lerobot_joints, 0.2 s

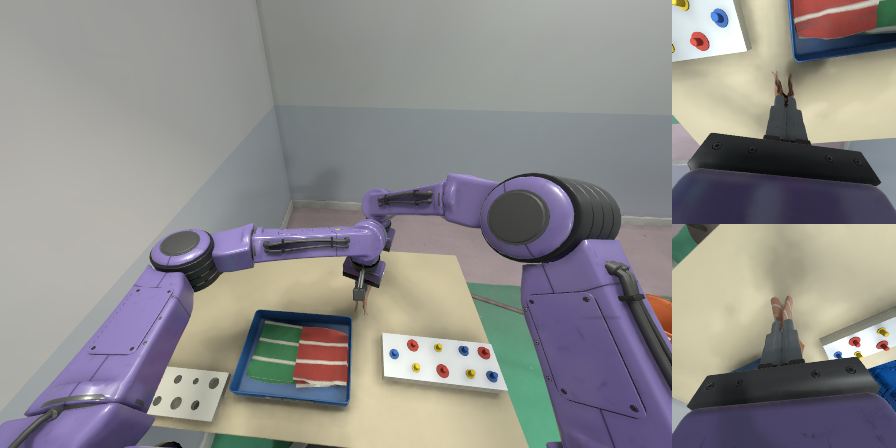R joints 124 -5 22 76 -4 -62 -112, 569 -88 974, -2 -2 -100, -36 -93 3, 4. L joints 87 12 86 90 -63 -99 89, 458 -51 974, 1 -4 -100, 35 94 -3, 4. Torso joints 817. Base. Head 3 44. Camera 132 4 1537, 72 4 -70, 5 -100 0
{"right_j1.pos": 123.9, "right_j2.pos": -4.7, "right_j3.pos": 22.1, "right_j4.pos": 75.7, "right_j5.pos": -4.3, "right_j6.pos": -61.7, "right_j7.pos": -112.4, "right_grip.pos": 4, "left_j1.pos": 86.8, "left_j2.pos": 11.9, "left_j3.pos": 85.5, "left_j4.pos": 90.1, "left_j5.pos": -63.0, "left_j6.pos": -99.4, "left_j7.pos": 88.5, "left_grip.pos": 4, "t1.pos": 816.6, "forward.pos": 0.0, "left.pos": 0.0, "turn_left.pos": 0.0, "pan.pos": 3.1, "tilt.pos": 44.0}

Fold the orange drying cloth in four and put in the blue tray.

{"right_j1.pos": 127.9, "right_j2.pos": -7.1, "right_j3.pos": 21.6, "right_j4.pos": 78.5, "right_j5.pos": -0.6, "right_j6.pos": -62.9, "right_j7.pos": -103.3, "right_grip.pos": 4, "left_j1.pos": 87.3, "left_j2.pos": 17.8, "left_j3.pos": 87.5, "left_j4.pos": 95.6, "left_j5.pos": -60.5, "left_j6.pos": -101.1, "left_j7.pos": 80.1, "left_grip.pos": 0, "t1.pos": 815.9, "forward.pos": 0.0, "left.pos": 0.0, "turn_left.pos": 0.0, "pan.pos": 3.1, "tilt.pos": 44.0}
